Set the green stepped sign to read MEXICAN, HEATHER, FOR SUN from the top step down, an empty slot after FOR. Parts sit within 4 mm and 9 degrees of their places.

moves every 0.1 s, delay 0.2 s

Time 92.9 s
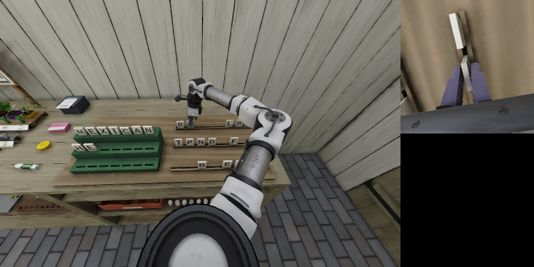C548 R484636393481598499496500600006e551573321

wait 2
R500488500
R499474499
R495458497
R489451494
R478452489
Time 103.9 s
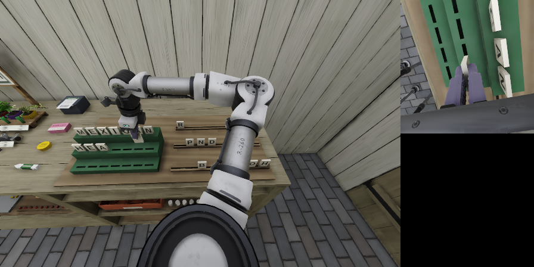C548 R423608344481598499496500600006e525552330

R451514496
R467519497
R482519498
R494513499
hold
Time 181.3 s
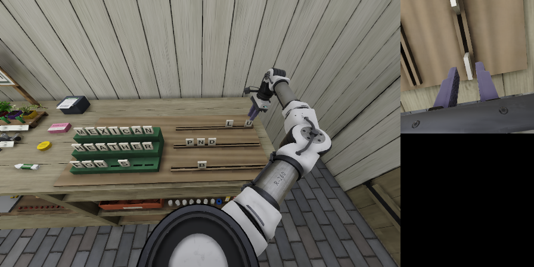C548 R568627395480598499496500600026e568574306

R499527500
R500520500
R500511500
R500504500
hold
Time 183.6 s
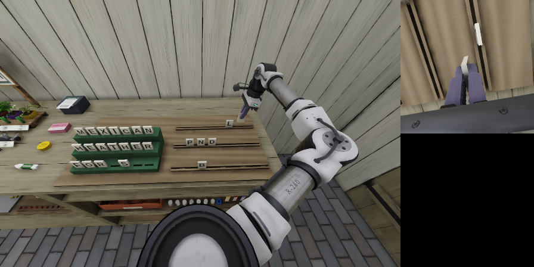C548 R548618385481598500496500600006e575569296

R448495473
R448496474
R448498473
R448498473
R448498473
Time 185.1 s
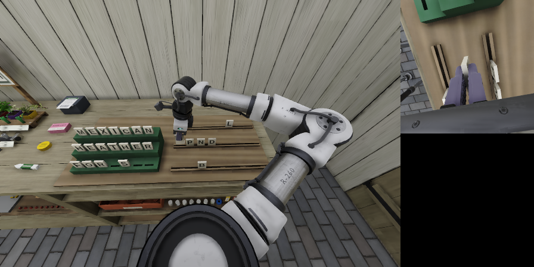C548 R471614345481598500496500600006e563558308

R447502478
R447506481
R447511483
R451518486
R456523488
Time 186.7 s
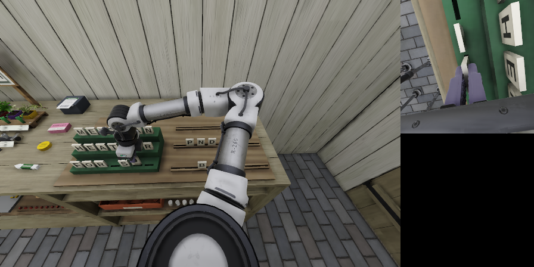C548 R428629329480598500496499600006e530559330

R500511500
R500508500
R500503500
hold
hold
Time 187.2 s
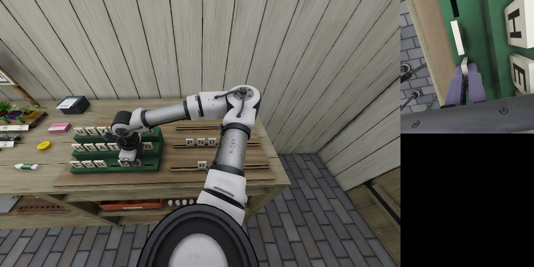C548 R428633329480598500496500600006e529560331

R500500500500500500520
hold
hold
hold
hold
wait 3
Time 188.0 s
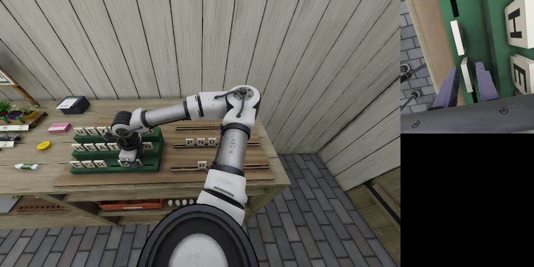C548 R428633329480598500496499600026e529560331

hold
hold
R500488500
R502474501
R514464507
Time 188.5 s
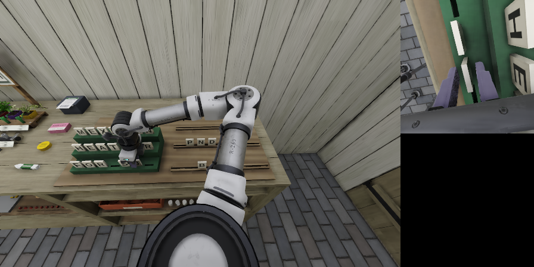C548 R428630329480598500496499600026e529560331

R528463513
R541469519
R547478521
R551488523
R553494524
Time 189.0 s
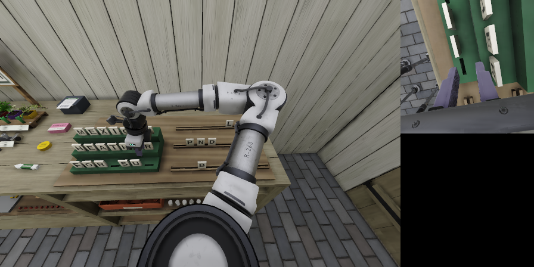C548 R443616336480598500496499600026e544554322

R554498525
R554500525
R554502524
R553504524
R553507524
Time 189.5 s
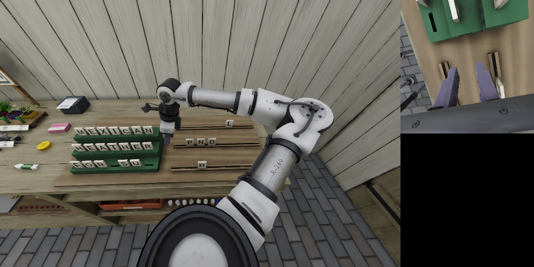C548 R472615349480598500496500600026e563559308

R552511524
R549517522
R544521520
R531523514
R517521508
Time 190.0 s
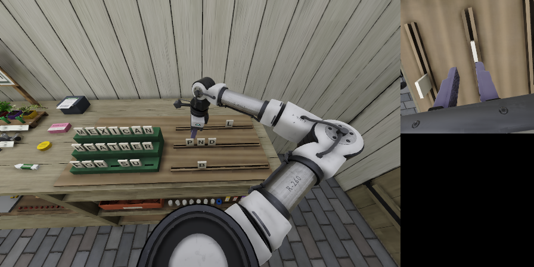C548 R497622360480598499496500600026e573565297

R506514503
hold
hold
hold
hold
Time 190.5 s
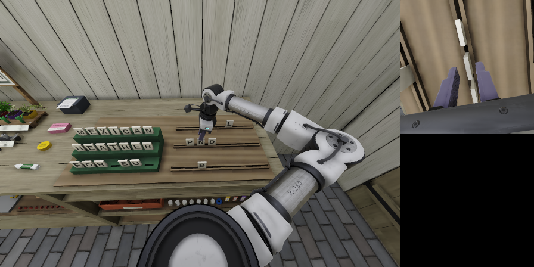C548 R500627361481598499496500600026e574569296

R500512500
R500523500
R500526499
R499520499
R500511500
hold
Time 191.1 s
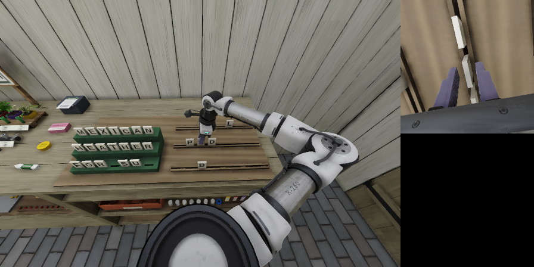C548 R499636361481598499496500600026e575573296

hold
R500500500500500500474
hold
hold
hold
hold
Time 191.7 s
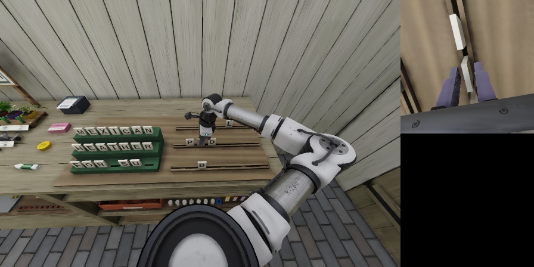C548 R499637361481598499496500600006e575573297

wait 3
R500489500
R500477498
R497464491
R491460483
R479464475
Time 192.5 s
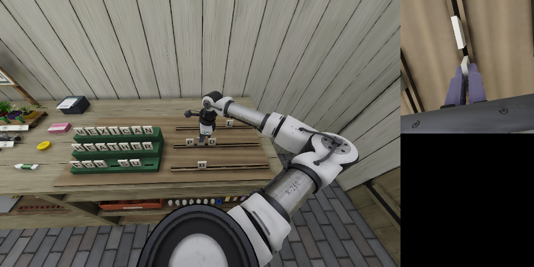C548 R499629360481598500496500600006e575569295

R468474471
R459484471
R454490474
R451493476
R450495477
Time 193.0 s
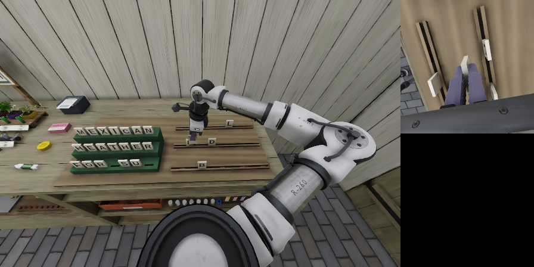C548 R485617348481598500496499600006e571560299

R450498478
R450501479
R450505480
R451509481
R454515482
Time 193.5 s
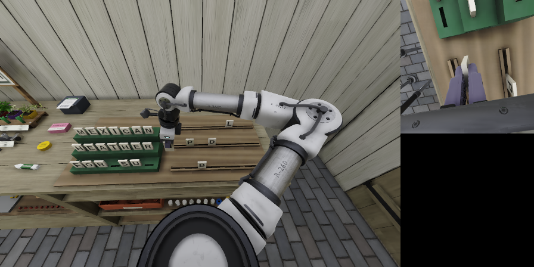C548 R460616337481598500496500600006e557555313

R460520484
R473521490
R486519495
R496512498
hold
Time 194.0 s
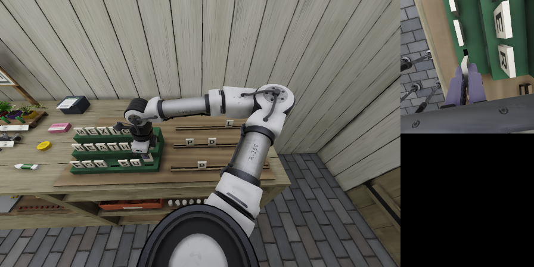C548 R441625329481598500496500600006e542556324

hold
hold
R500504501
R500509501
R500512500
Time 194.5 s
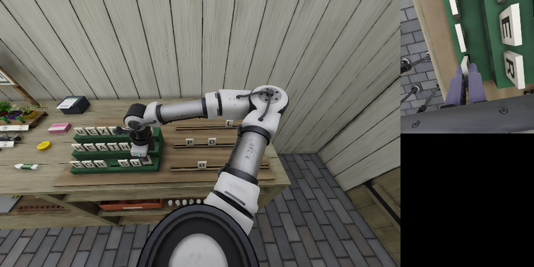C548 R441627329480598500496499600006e542557324

R500511500
R500511499
R500510500
R500507500
hold
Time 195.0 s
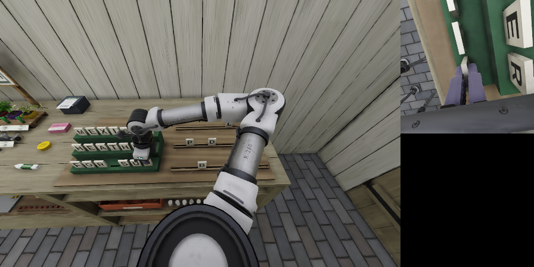C548 R441633329480598500496499600006e542560325

hold
hold
R500500500500500500520
hold
hold
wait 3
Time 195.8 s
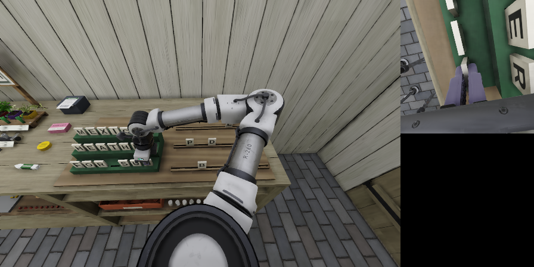C548 R441633329480598500496500600013e542560325

hold
hold
hold
hold
R500490500
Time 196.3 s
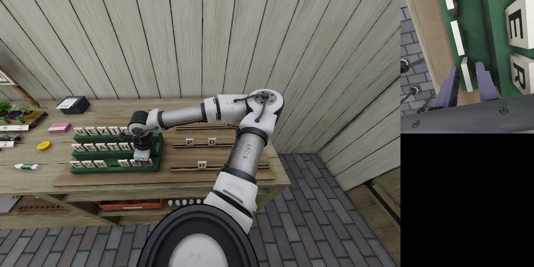C548 R441633329480598500496500600026e542560325

R501477501
R503462502
R505453503
R509449505
R512449506499500500540
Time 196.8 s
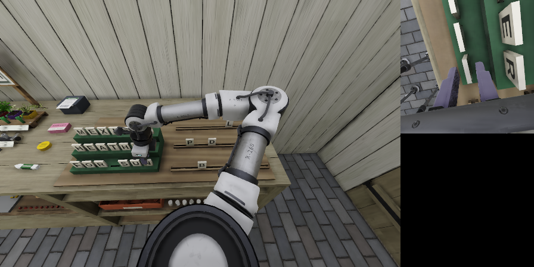C548 R442620330480598500496499600026e544554322

R517450509
R521451511
R525455514
R529459516
R532464518
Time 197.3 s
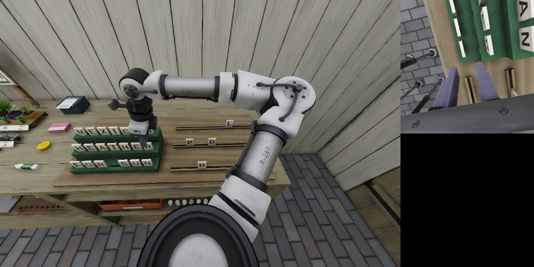C548 R451595334480598499496500600041e551546314

R532469518
R526478514
R519486510
R510494506
R504498502
